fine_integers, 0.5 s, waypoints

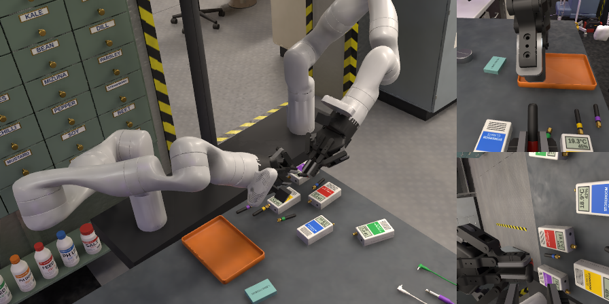R 485 -167 168, 0 81 -58, -18 -57 -80, 24. L 485 -79 138, 0 -84 -54, -100 0 0, 8. Camera 1182 -837 971, -65 47 -60, 65 76 -10
48510,-16704,16784,-21846,1974,1018,2382,48488,-7874,13842,16190,-16170,8812,771

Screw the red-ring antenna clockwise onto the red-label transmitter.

48454,-16178,16614,-21863,12,7,2382,48518,-7886,13829,16203,-16163,8805,31
